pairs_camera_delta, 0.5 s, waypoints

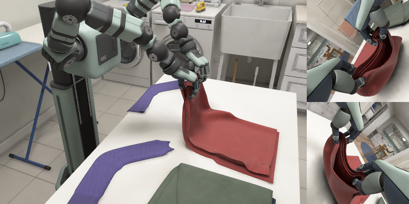R 125 -29 1001, 10 86 50, 100 -8 -6, 0, tips 14 41 100, 23 49 105, 3 49 104, -11 45 102. L 175 -86 1092, 8 89 44, -71 -26 66, 1, tips 16 -37 102, 17 -51 106, 4 -50 105, -11 -46 102. Base. Camera 640, -1 -86 -51

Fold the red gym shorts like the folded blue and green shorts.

R: position x=+1 y=-2 z=-2 thumb thumb_x=+2 thumb_y=+18 thumb_z=-11 index index_x=-7 index_y=-16 index_z=-8 middle middle_x=+1 middle_y=-8 middle_z=-4 ring ring_x=+0 ring_y=+0 ring_z=+0 | L: position x=+2 y=-1 z=-2 grip=-1 thumb thumb_x=+1 thumb_y=-25 thumb_z=-14 index index_x=+0 index_y=+19 index_z=-9 middle middle_x=+0 middle_y=+10 middle_z=-4 ring ring_x=+0 ring_y=+2 ring_z=+0 | base forward=+1 left=+0 turn_left=+0.0
